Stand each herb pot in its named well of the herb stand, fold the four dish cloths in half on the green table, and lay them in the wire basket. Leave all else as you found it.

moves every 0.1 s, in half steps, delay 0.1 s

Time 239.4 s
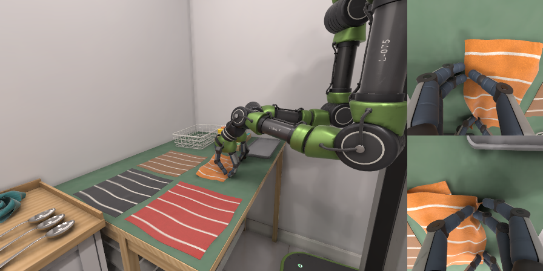C514 R535582458499600501591502459006t500488644i512520645m488502646e638531445 L518581423496600501414496551003t500496642i512474646m488479645e587531345

Rt500504499 Li500506499
Lt500499500m500501500
Li500507499
Ri500499500m500495498
Lm500501500
Rt500504499i500499500 Lt500499500
Li500504500m500502500
Ri500499500
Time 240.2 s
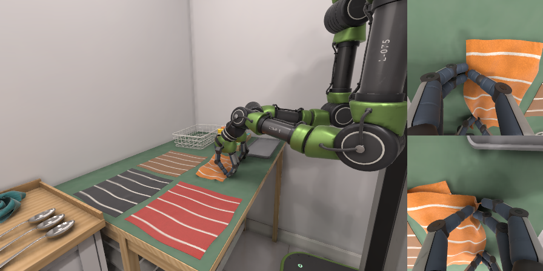C514 R535582458499600501591502459005t500488644i512519645m488502646e638531445 L518581423496600502414496552000t500495642i512480645m488478645e587531345

Lt500499500m500503500
Rm500494498 Li500502500
Rt500504498
hold
hold
Rt500505499 Lm500503500
hold
hold
Ri500499500
Rt500505498m500493498
hold
hold
Ri500499500
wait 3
Rt500506498
hold
hold
Rt500511496i500496499m500489496 L500498500t500503500i500499500m500502500
Rt500516492i500491497m500485493 L500492500500500500500t500516503i500495501m500498501
Rt500517492i500491497m500484492 L498490501498500497500t500526503i500490501m500494501
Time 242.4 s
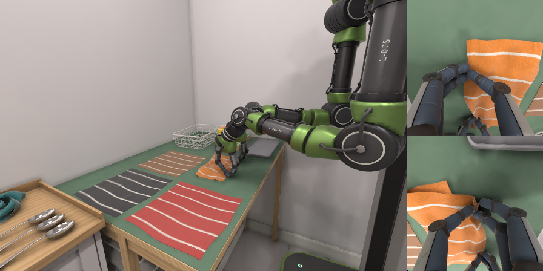C514 R535581458499600501591502459004t500488645i512516645m488502646e638531445 L518581423496600502414496552000t500495642i512482645m488479645e587531345

Rm500483492 L498488501497500495500t500527502i500490501m500492501
Rt500517492 L498492501497500495500t500522501
Ri500497499 L498496501t500514501
Lt500508500
hold
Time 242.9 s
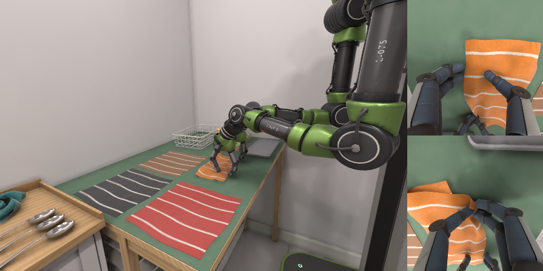C514 R535581458499600501591502459000t500490644i512509643m488502647e638531445 L517580424499600500414499552038t500527645i512472646m488472646e586531346

L500500500t500501500
hold
hold
L500498500
hold
L498498501
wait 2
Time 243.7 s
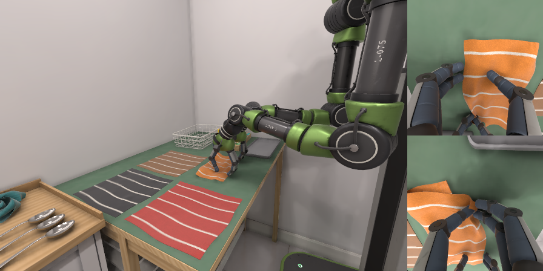C514 R535581458499600501591502459000t500490644i512509643m488502647e638531445 L517580424499600500414499552041t500530646i512472646m488472646e585531347

L500500500
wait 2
L502504499
L502508499501500502500
L502510499
L502508499
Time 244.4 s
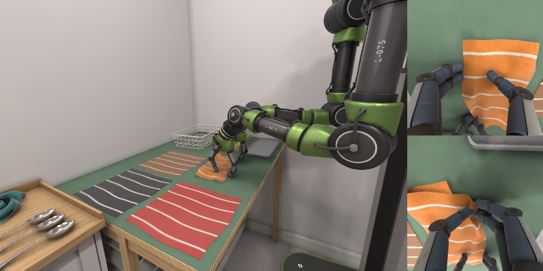C514 R535581458499600501591502459000t500490644i512509643m488502647e638531445 L516581424499600500414499552041t500530646i512472646m488472646e585531347

L502508499
hold
Lt500501500
hold
hold
Lt500496500i500504500m500504500
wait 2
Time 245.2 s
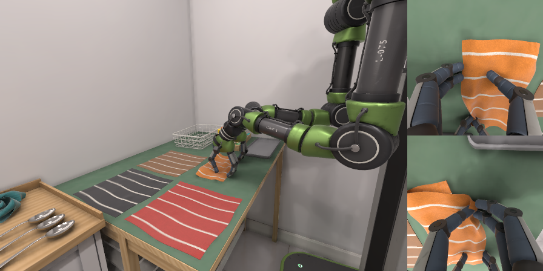C514 R535581458499600501591502459000t500490644i512509643m488502647e638531445 L516581424498600501414498552041t500529645i512472646m488472646e586531347

Lt500501500i500504500m500504500
Li500504500m500504500
hold
Li500504500m500504500
Li500504500m500504500
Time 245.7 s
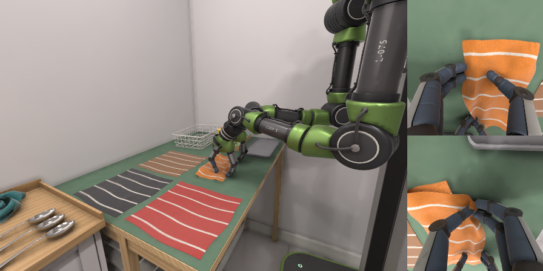C514 R535581458499600501591502459000t500490644i512509643m488502647e638531445 L516581424498600501414498552036t500530645i512478646m488477646e586531347

Lt500501500i500504500
Li500504500m500504500
Li500504500m500505500
Li500504500
Li500504500m500500501
Lt500501501i500504500
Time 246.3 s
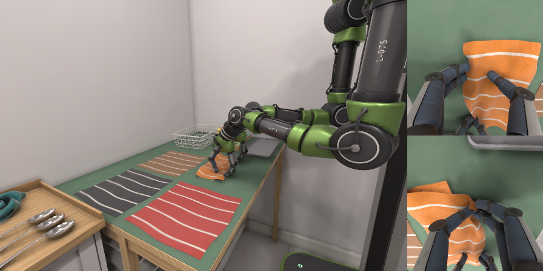C514 R535581458498600501591502459000t500490644i512509643m488502647e638531445 L517581424498600501414498552033t500531645i512484646m488478647e586531347

Li500504500
Li500504501
Li500504500
Li500505500
Li500506500
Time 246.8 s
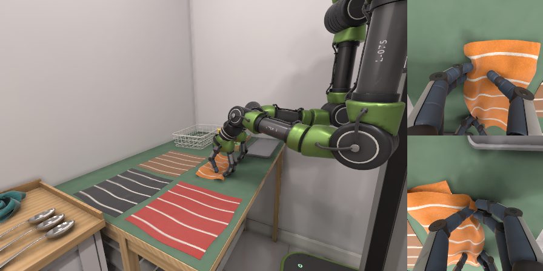C514 R535581458498600501591502459000t500490644i512509643m488502647e638531445 L516581424498600501414498552030t500530645i512489647m488478647e586531347

Li500505500
Li500506500
Li500506500
Li500506500
Lt500496500i500502499m500504499
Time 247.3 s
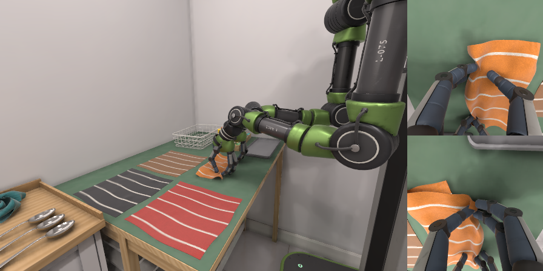C514 R535581458498600501591502459000t500490644i512509643m488502647e638531445 L516581424498600501414498552027t500530645i512496647m488478647e586531347

Lt500492498i500503497m500507498
Lt500491498i500503497m500508498
hold
Lm500503499
Lt500496500i500502500m500503500
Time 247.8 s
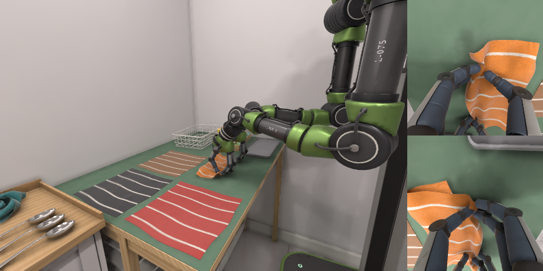C514 R535581458499600501591502459000t500490644i512509643m488502647e638531445 L516581424498600501414498552015t500525644i512501644m488485645e586531347

Lt500496500
Li500502500m500502500
Lt500496500i500503500m500502500
Lt500496499
Lt500495499m500502499
Li500503499m500502500
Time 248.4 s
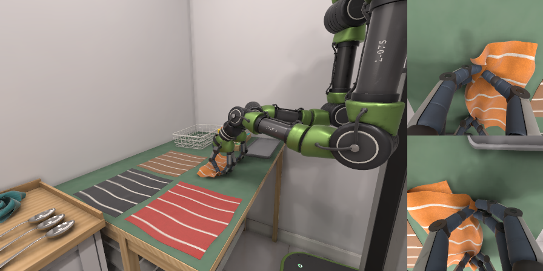C514 R535581458499600501591502459000t500490644i512509643m488502647e638531445 L516581424498600501414498552010t500522644i512503645m488488645e586531347

hold
L502504499
Lt500496500m500502500
hold
hold
Lt500496499
Lm500501500
Lt500496499
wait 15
Rt500518491i500497499m500482491 Lt500490497i500506497m500505498
Ri500496499 Lt500483493i500511493m500510495
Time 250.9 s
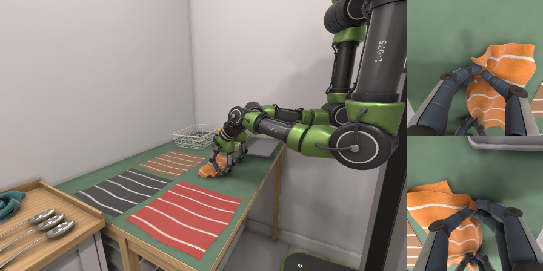C514 R535581458499600501591502459000t500490644i512509643m488502647e638531445 L516581424498600501414498552005t500519644i512503645m488492645e586531347

Rm500481491 Lt500483493i500513493m500510495
Rt500519491 Lt500484493m500508496
hold
Rt500519490
R501498502 L499500498
R499492503 L497492499
R497486502 L496486500
R490478504 L493480504
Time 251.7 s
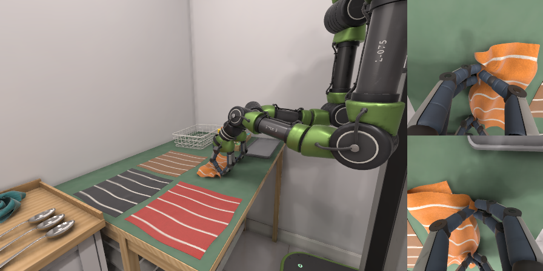C514 R535581458499600501591502459000t500490644i512507643m488503647e638531445 L516581424498600501414498552000t500515643i512502645m488498642e586531347

R485472507 L488474507i500514492
R480468510i500498499 L480468510
R477466512 L475464513
R475466513 L472464513
R477468512 L477470512
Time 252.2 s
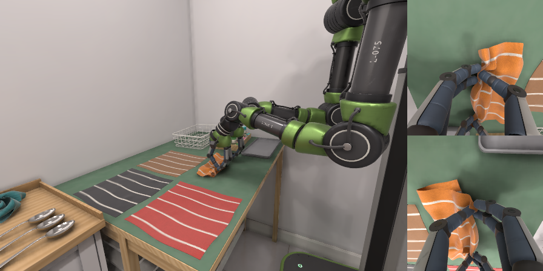C514 R532576459499600501591501459000t500491644i512506642m488503647e634531445 L513576426498600501414498552000t500515643i512502646m488498642e583531350

R480474510 L482474509
R490484506 L490484506
hold
hold
hold
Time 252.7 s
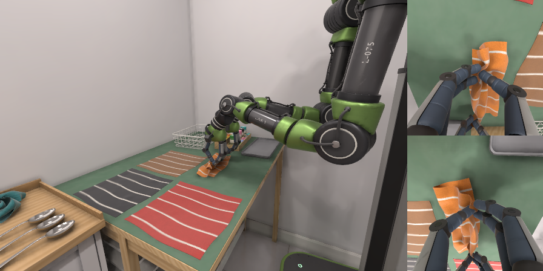C514 R528571462499600501591501459000t500491644i512506642m488503647e630531445 L509571428499600501414498552000t500515643i512502646m488498642e580530353

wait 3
R500498500 L502498499
R497492502 L496492500
R489482505500502500500 L489482505
R479468511 L478468509500498500500
R467456516500504500500 L471458514500496500500
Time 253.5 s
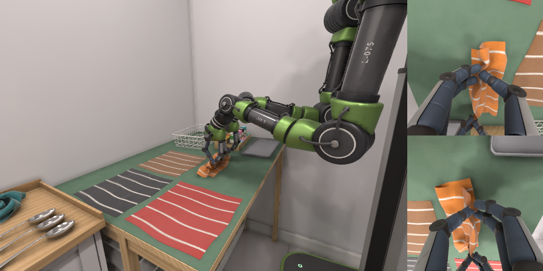C514 R527570462499600501591501459000t500491644i512506642m488503647e627530446 L508570428499600501414498552000t500515643i512502646m488498642e579530355

R461448520499504498500 L464450518499496498500
R461446520499504498500 L461446517499496498500
R461444520499504498500 L461444517499496498500
R464444518499504498500 L466442517500496500500
R472438515500504500500 L474438514500496500500
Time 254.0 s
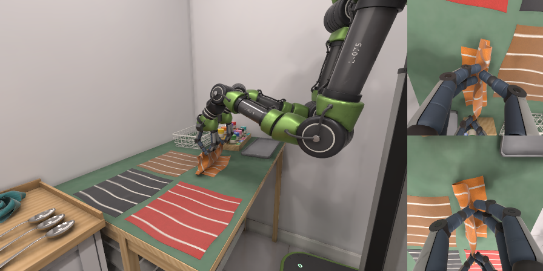C514 R520560466500600500590500457000t500491644i512506642m488503647e618529447 L501560431499600500413499549000t500515643i512502646m488498642e573529361

R482436509500504500500 L484434508500496500500
R497432502 L497432499
R510432496 L510432494
R520432490 L520432490
R523436488 L523436488
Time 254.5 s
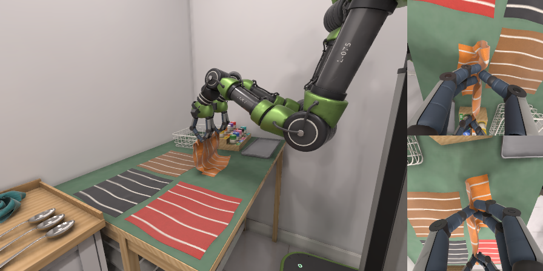C514 R516547468500600500589500454000t500491644i512506642m488503647e610527448 L498547433500600500412499547000t500515643i512502646m488498642e567527367

R515452490 L515450493
R502472499 L502472499
R485500507 L484502508
R472524515 L471526514
R464540518 L466542517
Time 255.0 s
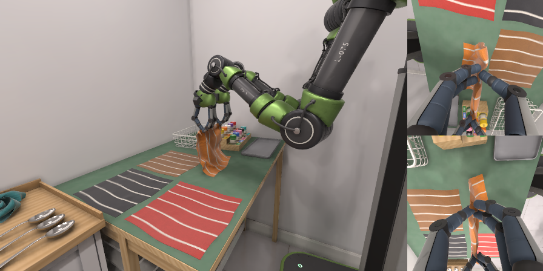C514 R518538467500600500589500455000t500491644i512506642m488503647e607526449 L499538432499600500412499547000t500515643i512502646m488498642e566526369

R464548518 L464546518
R465548520 L464546518
R465546520 L464546518
R463546521 L465546520
R462546519 L463548521
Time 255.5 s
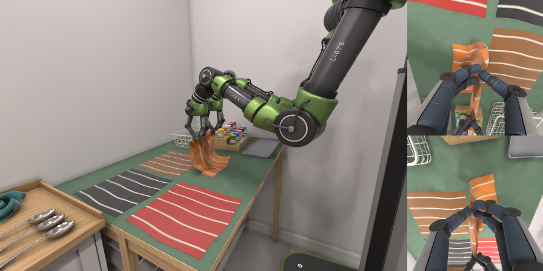C514 R509549471500600500589500455000t500491644i512506642m488503647e603525450 L491549436500600500412500547000t500515643i512502646m488498642e562525371

R462548519 L462546519
R464544518 L464546518
R472538515 L471538514
R479528511 L479528511
R488516507 L487516506
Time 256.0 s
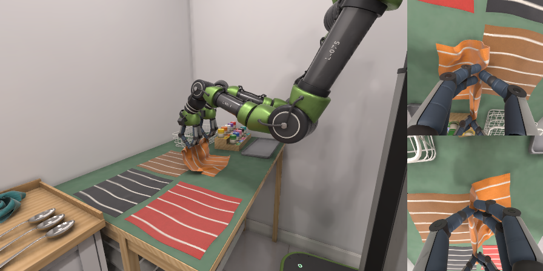C514 R502558475501600500589500454000t500491644i512506642m488503647e600523451 L484558440500600500412500547000t500515643i512502646m488498642e559523373

hold
R500500500 L500500500
hold
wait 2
R509502499499500498500 L509502499499500498500
R518508498498498497500 L517508497498500497500
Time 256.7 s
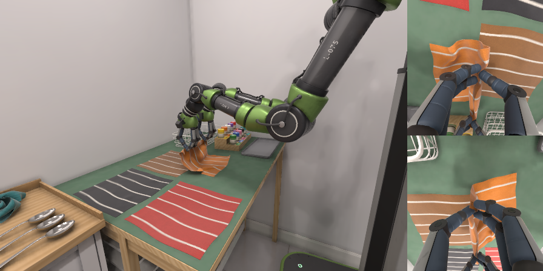C514 R500560476500600500589500454000t500491644i512506642m488503647e599523452 L482560441500600500412500547000t500515643i512502646m488498642e558523374

R529514498497498495500 L528514496497498495500
R537520498496496493500 L536518494497498492500
R541522498495496492500 L541522493496498490500
R543524497495496492500 L542524492496498490500
R539526494496498493500 L540526492496498493500
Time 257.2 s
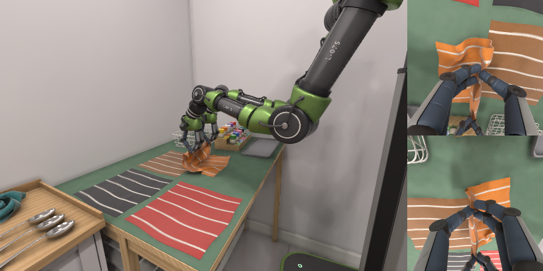C514 R506563476504600498590496456000t500491644i512506642m488503647e602524452 L487563440504600498412504546000t500515643i512502646m488498642e560523373

R536526494499498494500 L539526490497498495500
R535526492 L537528488
R534526490 L535526488499500498500
R532528487 L534528486
R532530487 L531528485
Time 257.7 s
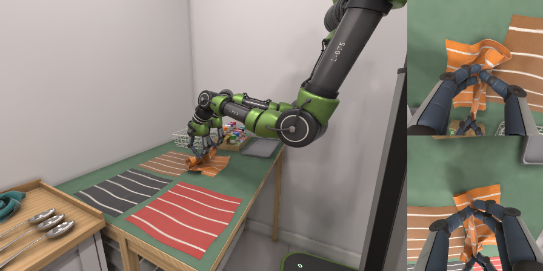C514 R513569474508600496590491458000t500491644i512506642m488503647e608526451 L495569438508600496411508545000t500515643i512502646m488498642e565525370

R529528486 L531528485
R530528488 L529528486
R526524488 L526524488
R522520491 L522520491
R513512494 L513512494
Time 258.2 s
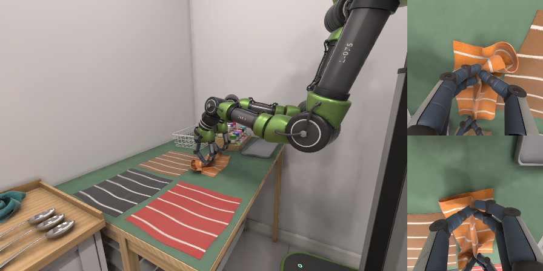C514 R519575472508600496590491458000t500491644i512506642m488503647e615528449 L501575436508600496411509546000t500515643i512502646m488498642e569527365

hold
L503502498
hold
hold
hold
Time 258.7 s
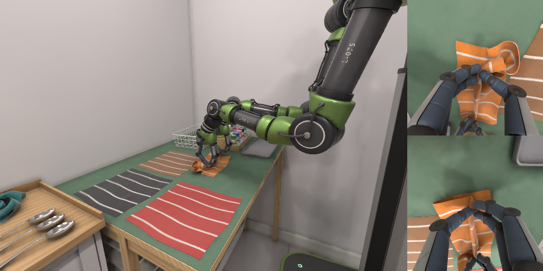C514 R521577471508600496590491458000t500491644i512506642m488503647e617529449 L503577435508600496411509546000t500515643i512502646m488498642e571528364

R503500498 L503498498500498500500
R503502498 L505500497502496499500
R505506497 L508502495502490499500
R507510496 L512502493502486499500
R508514495 L515502490502484499500
R508514495 L515504490502484499500
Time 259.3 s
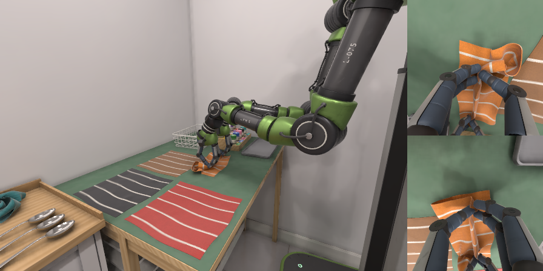C514 R521578471508600496590491458000t500491644i512506642m488503647e617529448 L504577434509600497409509540000t500515643i512502646m488498642e571528363

R507512496 L514504491502486499500
R505508497 L510502494502490499500
L507500496
hold
hold
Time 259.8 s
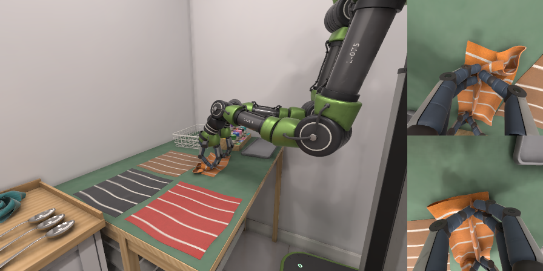C514 R522580470508600496590491458000t500491644i512506642m488503647e618529448 L506578433509600499406509533000t500515643i512502646m488498642e573529362

hold
R503500501t500517491m500481490
Rt500510495i500504501m500490494
Rt500494500i500513504m500509499
Rt500483502i500519504m500516499
Rt500480502i500516503m500519499
Rt500485502m500518501
Rt500494501 Lm500504498
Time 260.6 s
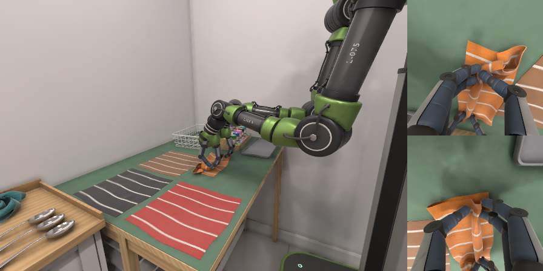C514 R522580470508600496590491458023t500479645i512521646m488515646e619529448 L506578433509600499406509533000t500515643i512502646m488499642e573529362

Rm500505500
Rt500499500
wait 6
R502496499 L502500499500496500500
R502492499 L502500499500494500500
R504484500 L501498497501488497500
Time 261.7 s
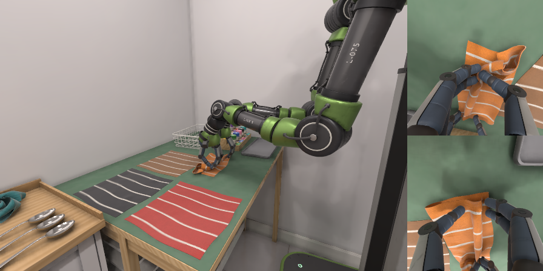C514 R522580470508600496590491458036t500473645i512525646m488526646e619529448 L506578433509600499406509533000t500515643i512502646m488499642e573529362

R507478500 L502498496501482497500
R508472502 L502498496501478497500
R508470502 L504500495500474496500
R508470505501502502500 L503500498500472496500
R508470505501504502500 L503500498499468494500
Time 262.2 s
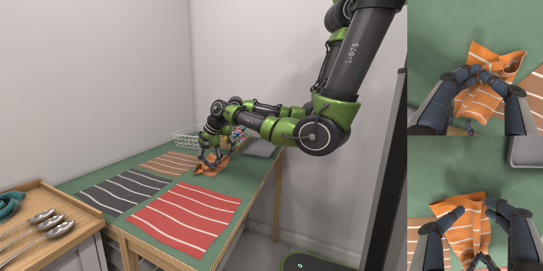C514 R523576471508600496590491458036t500473645i512525646m488526646e619529448 L507578433511599501403511521000t500515643i512502646m488499642e573529362

R509470506501506502500 L503500498497466495500
R510468508501506502500 L504500495497464495500
R510468508501506502500 L504500495497462495500
R508468509502506503500 L504500495497462495500
R507472507502506503500 L502500496497466495500
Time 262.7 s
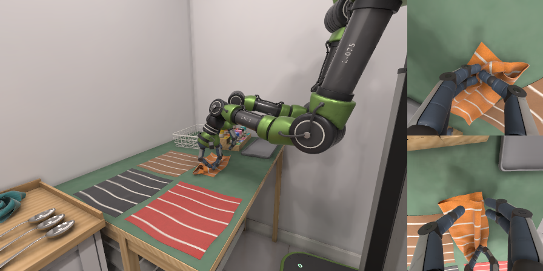C514 R525570472506600497589493455036t500473645i512525646m488526646e620529448 L507578432515599503401515496000t500515643i512502646m488499642e571528365

R507476507 L503500498497472495500
R505484504501504502500 L502500499498480497500
R504488502 L502498499499488498500
hold
hold
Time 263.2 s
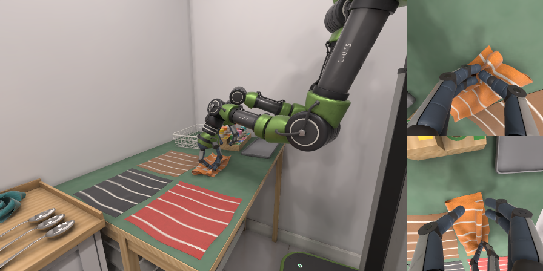C514 R526565474505600497587495451036t500473645i512525646m488526646e621530448 L507578432517598504404518477000t500515643i512502646m488499642e569527367

hold
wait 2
Lt500489496i500510494m500501500
Lt500499499i500493499m500489503
Lt500512502i500476501m500477505
Lt500517503i500470501m500477504
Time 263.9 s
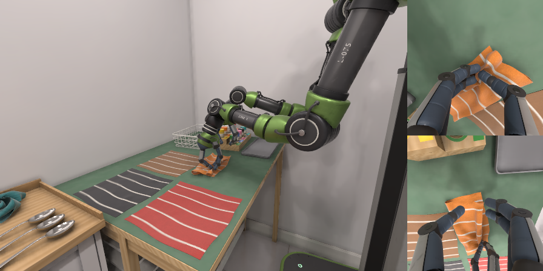C514 R526565474505600497587495451036t500473645i512525646m488526646e621530448 L508578432517598504405518476000t500514642i512499645m488494643e569527367

Lt500516503m500479502
Li500485500
Lm500494500
Lt500501500i500497500
hold
L502498499500502500500
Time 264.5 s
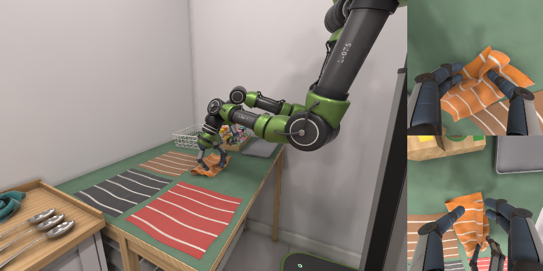C514 R526565474505600497587495451036t500473645i512525646m488526646e621530448 L508578432517598504405518476044t500531645i512470646m488470646e569527367

L503498498501508502500
L504498500502516503500
L504498500501524506500
L506496501501532506500
L504496500503534508500
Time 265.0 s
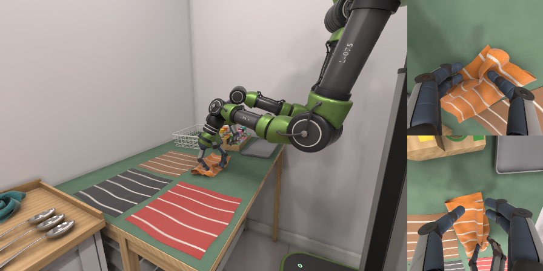C514 R526565474505600497587495451036t500473645i512525646m488526646e621530448 L508578432516599503402516486044t500531645i512470646m488470646e570527366

L504494500503534508500
L502486499501532509500
L502476499501528509500
L497466495501524509500
L487462491500522507500
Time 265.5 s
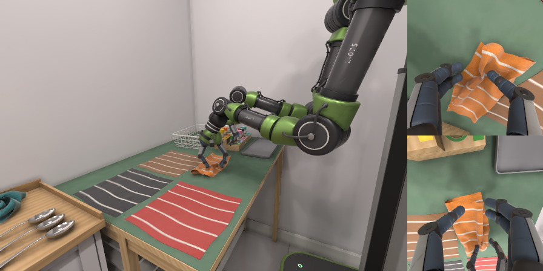C514 R526565474505600497587495451036t500473645i512525646m488526646e621530448 L508575432510600501401510510044t500531645i512470646m488470646e573529362

L475462487500522507500
L462464484500522507500
L452466480500522507500
L447466479499522506500
L452470480499518506500
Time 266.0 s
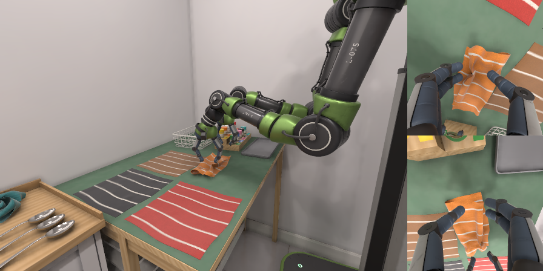C514 R526565474505600497587495451036t500473645i512525646m488526646e621530448 L501568429505600499403505525044t500531645i512470646m488470646e572529362

L464476485500514504500
L478484491499510503500
hold
hold
hold
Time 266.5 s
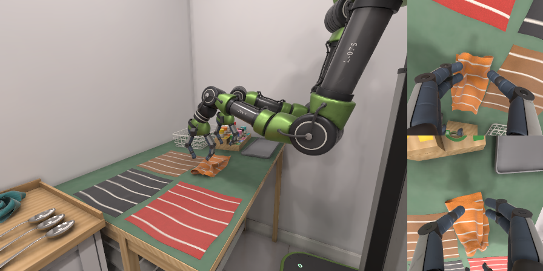C514 R526565474505600497587495451036t500473645i512525646m488526646e621530448 L495564427503600498406504533044t500531645i512470646m488470646e569528363

hold
B504501500
B514503500
B527505500
B539508500
B547509500
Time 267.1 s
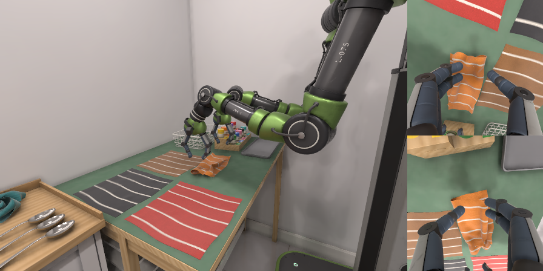C514 R520564476504600498587495451036t500473645i512525646m488526646e615529450 L489564428503600498406503533044t500531645i512470646m488470646e564528364

B548509500
B541508500
B530506500
B515503500
L511492495
